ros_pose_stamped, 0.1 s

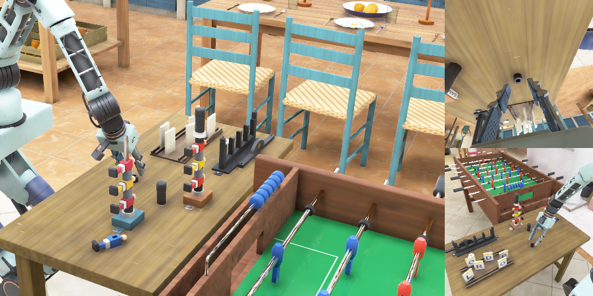R 449 43 54, -1 51 -86, -100 -1 0, 47. Base. Camera 1251 -1414 931, -30 85 -44, 93 36 4
pose: {position: {x: 0.4487, y: 0.0432, z: 0.0545}, orientation: {x: -0.686, y: 0.679, z: 0.188, w: 0.183}}
gripper: {position: 0.0468}
base: {forward: 0.0000, left: 0.0000, turn_left: 0.000}

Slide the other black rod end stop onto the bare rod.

pose: {position: {x: 0.4496, y: 0.0490, z: 0.0355}, orientation: {x: -0.686, y: 0.679, z: 0.187, w: 0.183}}
base: {forward: 0.0001, left: -0.0001, turn_left: 0.000}
